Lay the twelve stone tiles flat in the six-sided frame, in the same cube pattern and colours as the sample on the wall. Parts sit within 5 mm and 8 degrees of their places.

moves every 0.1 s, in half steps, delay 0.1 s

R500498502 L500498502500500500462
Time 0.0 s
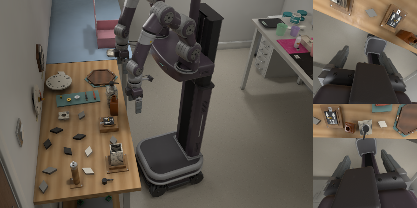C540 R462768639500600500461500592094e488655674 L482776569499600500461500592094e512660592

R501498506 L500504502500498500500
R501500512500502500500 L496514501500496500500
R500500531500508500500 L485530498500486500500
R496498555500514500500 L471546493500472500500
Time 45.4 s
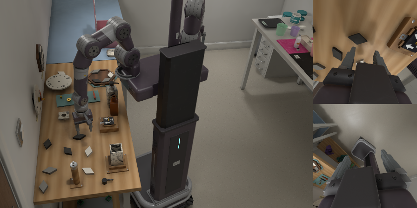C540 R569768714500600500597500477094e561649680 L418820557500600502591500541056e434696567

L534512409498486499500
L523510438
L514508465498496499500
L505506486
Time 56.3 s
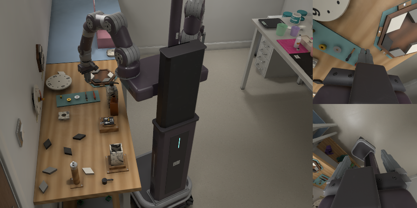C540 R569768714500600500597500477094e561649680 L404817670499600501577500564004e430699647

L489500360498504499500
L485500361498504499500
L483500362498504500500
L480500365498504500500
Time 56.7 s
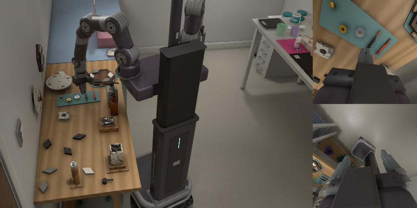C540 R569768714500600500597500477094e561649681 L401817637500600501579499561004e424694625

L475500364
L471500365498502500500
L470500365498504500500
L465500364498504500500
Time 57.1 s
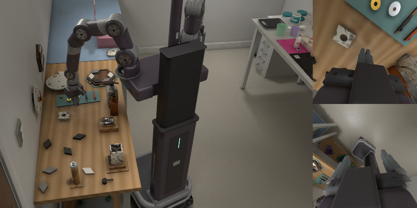C540 R569768714500600500597500477094e561649681 L395817612500600501580499560004e420694611

L461502365498504500500
L457506366496504501500
L455510367
L452512370496504501500
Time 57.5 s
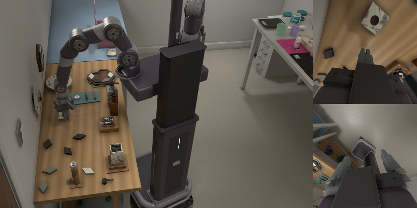C540 R569768714500600500597500477094e561649681 L385818580500600501582499557004e416699588

L451512374498504500500
L452512386
L459512405498502500500
L471512435
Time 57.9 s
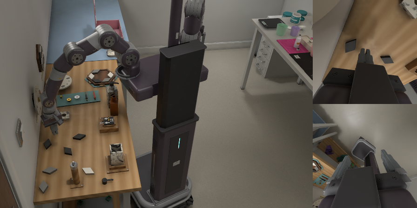C540 R569767714500600500597500477094e561649681 L376821556500600501583499556004e413708574

L484510463
L494506485
L499504496
hold
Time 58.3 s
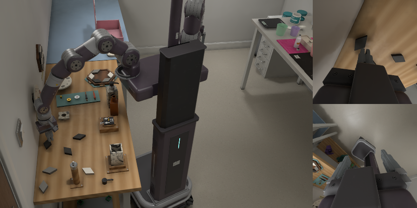C540 R569768714500600500597500477094e561649681 L373823551500600501583499555004e412712572

L500498500498500500500
hold
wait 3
L500498502
L503498503
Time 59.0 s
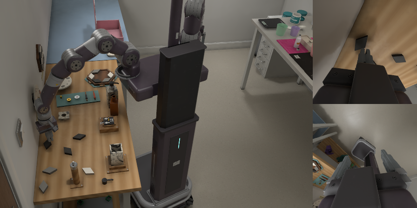C540 R569768714500600500597500477094e561649681 L373823551500600500583500555004e412712572

hold
hold
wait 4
L499510502500502500500
L497522505
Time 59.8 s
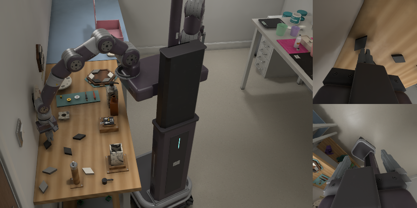C540 R569768714500600500597500477094e561649681 L373823551500600500583500555004e412713572

L497528505
L497530503
L499524502
L502516501
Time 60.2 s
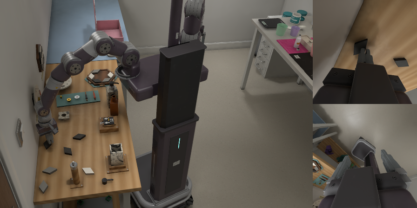C540 R569768714500600500597500477094e561649681 L372830552500600500584500555004e411718572

L502510501
hold
L507510502
L515510502
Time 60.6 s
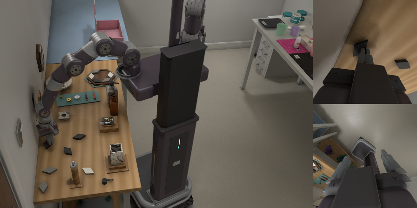C540 R569768714500600500597500477094e561649681 L372830552499600500584501555003e411718572

L526510504
L534510506
L529510507
L520510505501500498516
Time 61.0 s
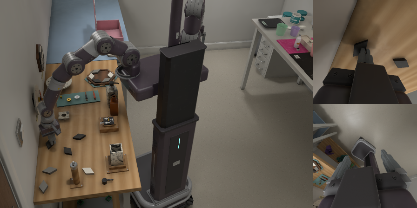C540 R569768714500600500597500477094e561649681 L377830553499600500584501555004e413716572

L513502503
L504492501501500498539
L485480498
L470470495
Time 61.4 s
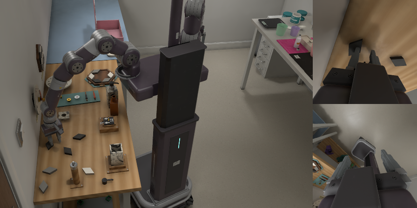C540 R569768714500600500597500477094e561649681 L378829553500600500584500555057e413714572

L479478497
Le501502504
hold
hold
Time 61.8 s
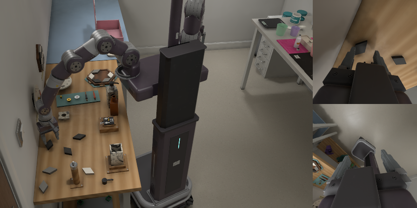C540 R569768714500600500597500477094e561649680 L374826552500600500584500555056e412714572

hold
hold
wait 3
L500498500500496500491
L500496500500490500500
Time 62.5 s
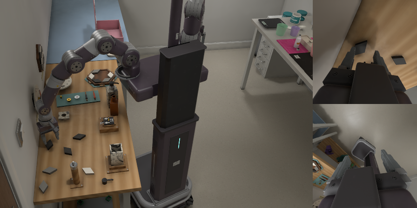C540 R569767714500600500597500477094e561649680 L374826552500600500584500555056e412714572

L500494502498476500500
L500492502498460500500
L500492502500440500500
L500492502500424500500
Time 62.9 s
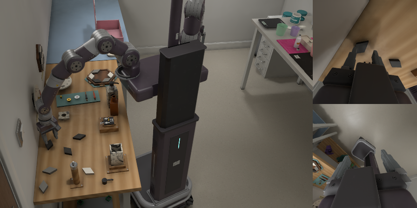C540 R569767714500600500597500477094e561649680 L373825552500600500569500573047e412713573

L498494500500412500500
L498494500500408500500
L499496502500408500500
L499498502498406500500
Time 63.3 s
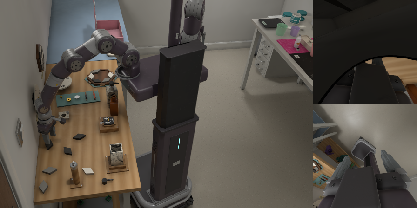C540 R569767714500600500597500477094e561649680 L373824552500600500519500598047e412713573

L499500502500406500500
L499498502500408500500
L498498500500410500500
Re500500502 L498498500500416500500e503506503
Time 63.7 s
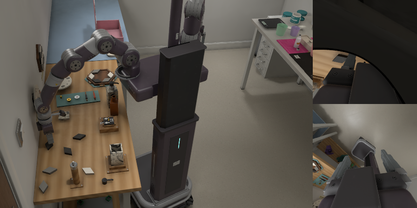C540 R569767714500600500597500477094e561649680 L372824553500600500444500583047e411713573

L498498500500430500500
L499496502500448500500
L500498502500468500500
L502498501500486500500
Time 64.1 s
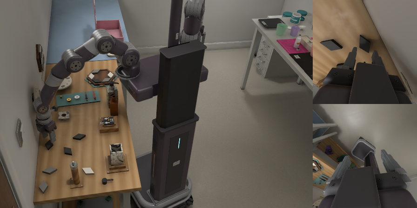C540 R569768714500600500597500477094e561649680 L372824553500600500413500549047e412713573

L502498500500496500500
hold
hold
hold
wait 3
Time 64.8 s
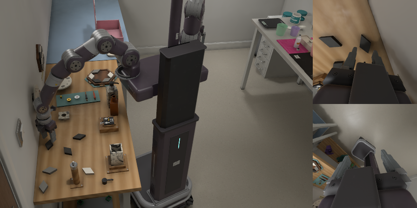C540 R569768714500600500597500477094e561649680 L372824553500600500411500545047e412713573

L502508501
L502518501
L502524501
L504526501
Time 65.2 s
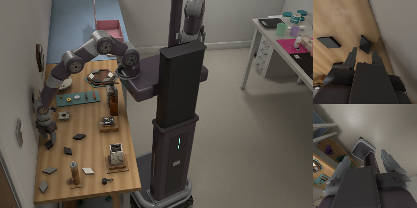C540 R569768714500600500597500477094e561649680 L372827553500600500411500545047e411716573

L502522501
L502516500
L502508501
L500502500
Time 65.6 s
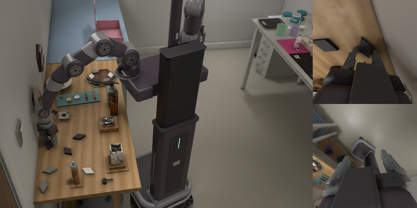C540 R569767714500600500597500477094e561649680 L372831553500600500411500545047e411720573

hold
hold
L502498501500500500480
hold
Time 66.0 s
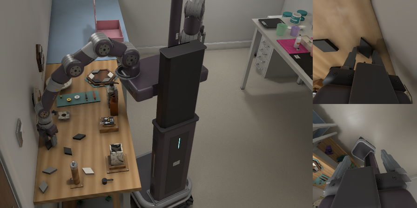C540 R569768714500600500597500477094e561649680 L372831553500600500411500545047e411720573

hold
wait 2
L502498500498500500492
hold
L500498502500500500500
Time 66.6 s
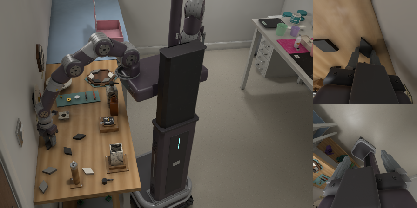C540 R569768714500600500597500477094e561649680 L372831553500600500411500545035e411720573

hold
hold
L502486500
L502470501
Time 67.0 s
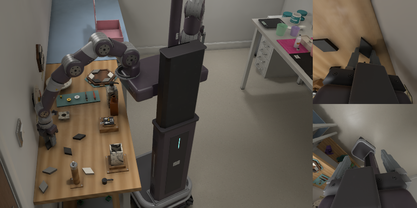C540 R569768714500600500597500477094e561649680 L372831553500600500411500545035e411719573

L507452511500504500500
L517440525500508500500
L531434550500518500500
L544438575502528500500
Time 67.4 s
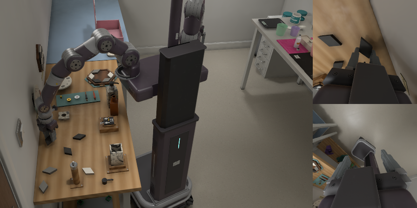C540 R569767714500600500597500477094e561649680 L374821557499600499413500549035e414706577

L556456599501536498500
L563474616501540498500
L565486624501544498500
L565494626501546498500
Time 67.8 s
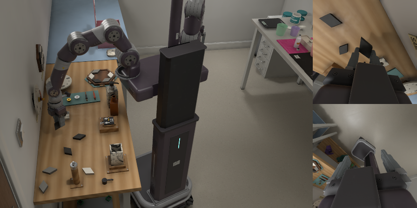C540 R569768714500600500597500477094e561649680 L386813578499600499429500571035e419693590

L563500626502544500500
L560500627502544500500
L555500626502546500500e525490582
L554500629502546500500e526492584
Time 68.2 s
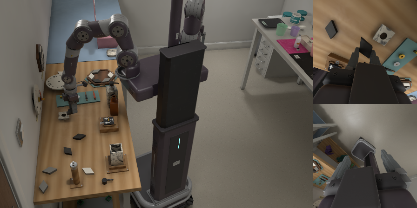C540 R569768714500600500597500477094e561649680 L399812605499600499456501590035e424689608

L552500629503546497500e526494584
L550500630503544497500e528498584
L546500631504544499500e532502585
Re500500502 L542498632502546500500e535506582
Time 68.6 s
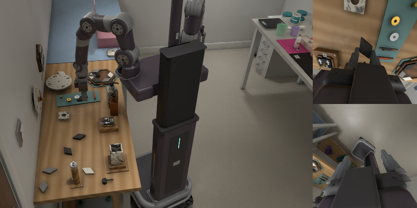C540 R569768714500600500597500477094e561649680 L409813633500600499488501599035e430689626

L540500632502546500500
L539500635503546497500
L534504634503544497500
L532508634503544497500
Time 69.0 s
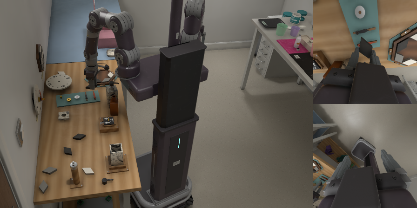C540 R569768714500600500597500477094e561649680 L418813661500600499522501598035e437692643

L530512635504544499500
L527516638502544500500
L523518637502546500500
L522520633504544499500
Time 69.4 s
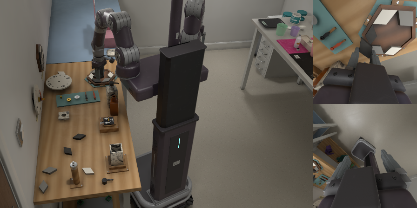C540 R569768714500600500597500477094e561649680 L424816691500600498552502585035e443702659

L519520621504538499500
L514520602502534500500
L508518570502524500500
L504514538504514499500
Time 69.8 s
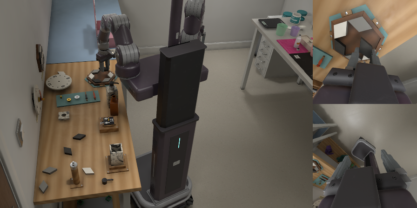C540 R569768714500600500597500477094e561649680 L427820714500600499573501569035e445715670

L502510516
L501506504
hold
hold
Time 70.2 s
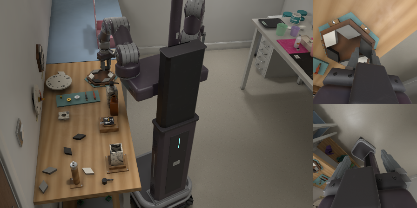C540 R569768714500600500597500477094e561649680 L428822718500600500575500566035e445718670

hold
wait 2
L499498494
hold
hold
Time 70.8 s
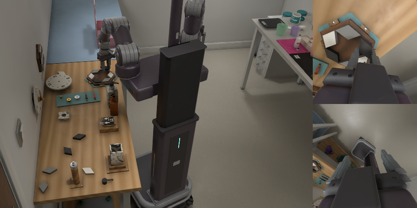C540 R569768714500600500597500477094e561649680 L427823718500600500575500566035e445718670

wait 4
L501502498500500502500
L501506498
L503508497
L501508498
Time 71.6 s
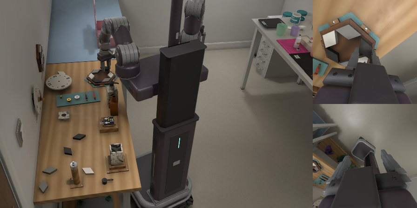C540 R569768714500600500597500477094e561649680 L428824718500600500575500566035e446718670

L500510498
L500510498
L500508498
L500508498
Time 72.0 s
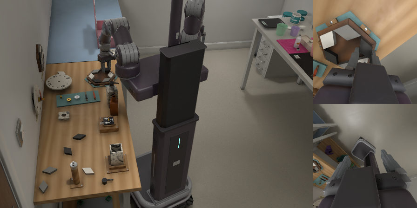C540 R569768714500600500597500477094e561649680 L428826718500600500575500566035e446721671

L500508500
L500508502
hold
L500500498502500500510
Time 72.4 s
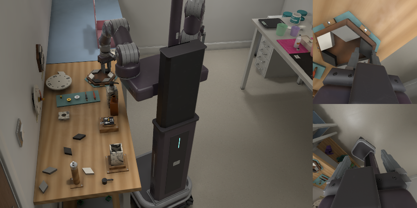C540 R569768714500600500597500477094e561649680 L428828718500600500575500566035e446723671

L500498498502500500508
hold
hold
hold
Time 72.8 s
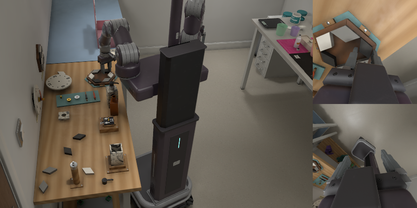C540 R569768714500600500597500477094e561649680 L428828718500600501575500566043e446722671

hold
L500488498
L500474498500500500513
L500460492
L499452482500498500500
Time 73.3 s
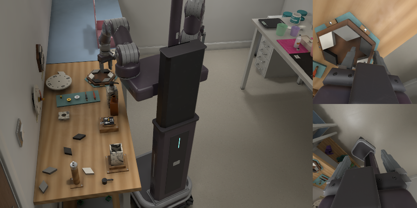C540 R569768714500600500597500477094e561649680 L428824718500600501575500566056e446718670

L493454456500496500500
L488462431498492500500
L483476401498490500500
L479490379500488500500
